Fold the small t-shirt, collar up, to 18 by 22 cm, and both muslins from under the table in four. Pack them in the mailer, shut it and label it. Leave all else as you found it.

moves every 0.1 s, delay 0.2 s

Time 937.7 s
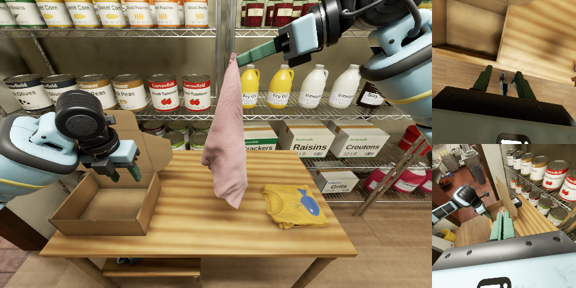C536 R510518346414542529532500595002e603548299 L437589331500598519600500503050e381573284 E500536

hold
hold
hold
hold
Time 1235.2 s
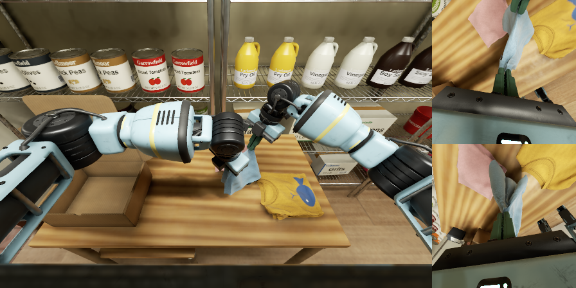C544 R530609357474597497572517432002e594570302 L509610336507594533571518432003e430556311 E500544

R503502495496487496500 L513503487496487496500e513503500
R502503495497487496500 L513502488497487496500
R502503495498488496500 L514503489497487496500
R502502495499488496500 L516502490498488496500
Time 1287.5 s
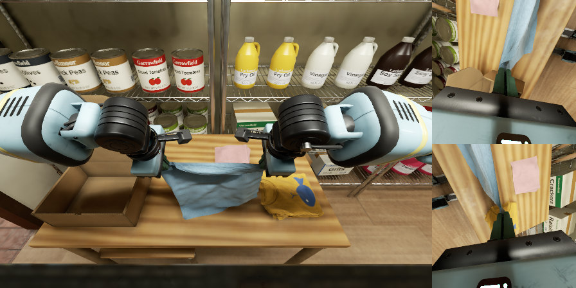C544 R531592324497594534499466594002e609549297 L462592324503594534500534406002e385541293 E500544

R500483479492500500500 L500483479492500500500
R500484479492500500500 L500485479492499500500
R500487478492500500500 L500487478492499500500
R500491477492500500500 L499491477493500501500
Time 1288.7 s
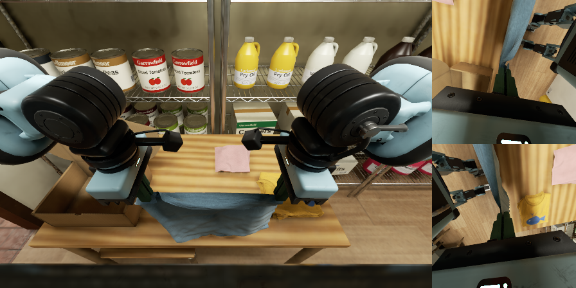C544 R532582292497600502500498600002e608544298 L462581292504600502500502400002e384534292 E500544

R500514494498500500500 L500514494
R501521497 L500521496
R501526498e503512498 L500525497
R500524499e502511498 L500524498
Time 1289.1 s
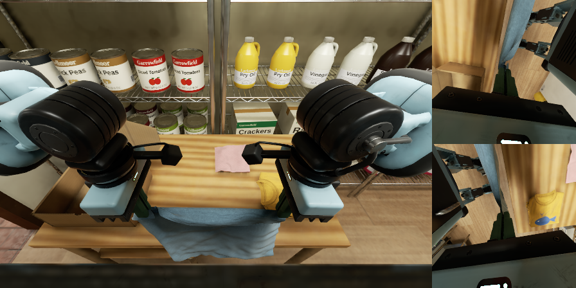C544 R531586288497600496500504600002e608548298 L463586288504600497501497400002e384538293 E500544

R500518500 L499518500
R500510500 L499510500
hold
L500500500
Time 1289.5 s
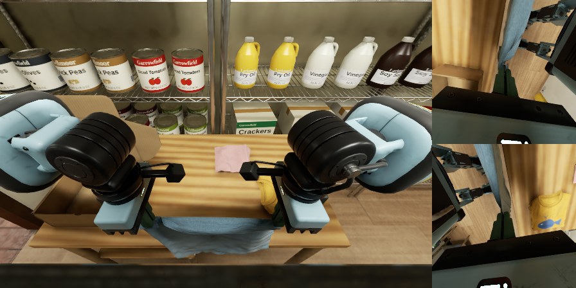C544 R532595287497600496500504600002e609552297 L462595287504600497501497400002e384542293 E500544

hold
hold
hold
hold
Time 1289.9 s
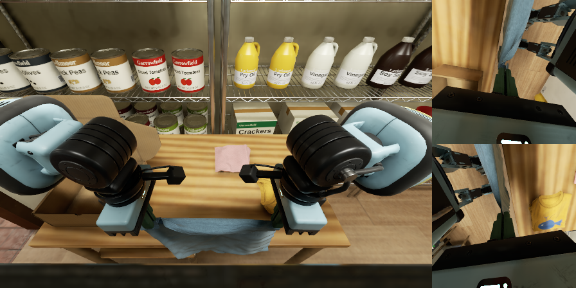C544 R532595287496600496500504600002e609552297 L462595287504600497501497400002e384542293 E500544

R500500504501500500500 L500500505501500500500
R500500510503500500500 L500501510502500500500
R500501516504500499500 L500501516503500501500
R500501520505500499500 L500501520505500501500
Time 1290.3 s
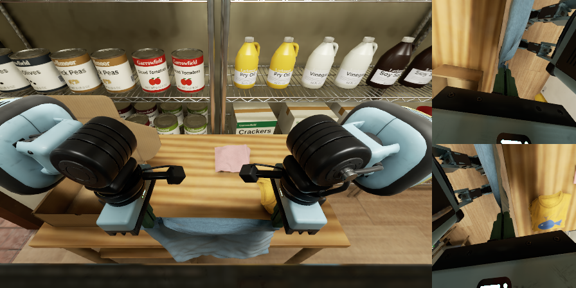C544 R531595289496600497500503600002e609552297 L463595289504600498500498400002e384543293 E500544

R500501522505500500500 L500501522506500500500
R501501521505500500500 L499502522505500500500
R501502522506500500500 L499502521505500500500
R500502522507500500500 L500502522507500500500e500497500
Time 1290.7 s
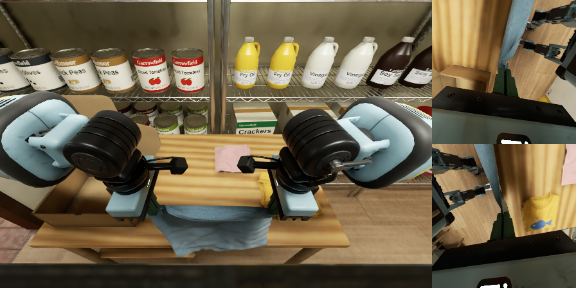C544 R531596297497600504500496600002e609552297 L463596297504600505500505400002e384543293 E500544

R500502523507500500500 L500502523508500500500
R500501523508500500500 L500501523508500500500
R500501523508500500500 L500501523508500500500
R500501523508500500500 L500501523508500500500
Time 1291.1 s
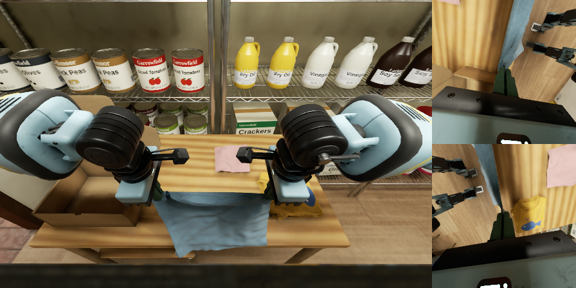C544 R531597307497599514499486599002e609552297 L462596307503599515500514401002e384543293 E500544

R500502523509500500500 L500502523508500500500
R500502523509500500500 L500502523508500500500
R501502522508500500500 L500502522509500500500
R500502521508500500500 L500502521508500500500
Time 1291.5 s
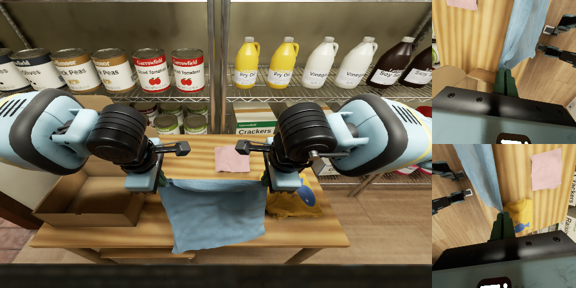C544 R531597316497597526499474597002e609553297 L462597316503597526500526403002e384544293 E500544

R500502520508500500500 L500503520508500500500
R500503519507500500500e500499500 L500503519507500501500
R500504518506500500500 L500504518506500501500
R500505518505500500500 L500505518505500500500
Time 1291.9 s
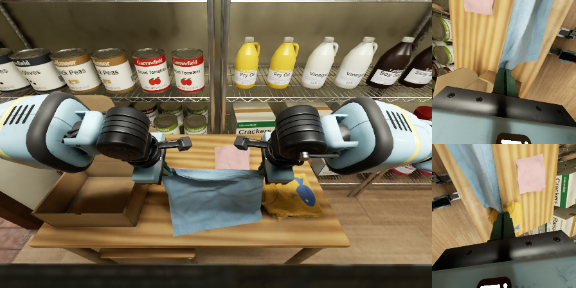C544 R531598325497593536499464593002e609553297 L462598325503593537500537407002e385545294 E500544

R500508517505501500500 L500507517505499500500
R500509517505501499500 L499509517505499501500
R501510517505500499500 L500510517505500501500e503503502
R500510517505500500500 L500511517505500500500e502503502
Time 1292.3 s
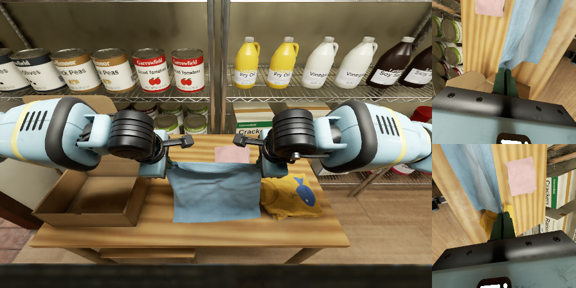C544 R531601333497590543500457590002e609555298 L462601333502590544501544410002e386547295 E500544

R500512516505500500500 L500512516505500500500
R500514515505500499500 L500514515505500500500
R500514516505500499500 L500513515505500501500
R501516515505501500500 L500516515505500501500
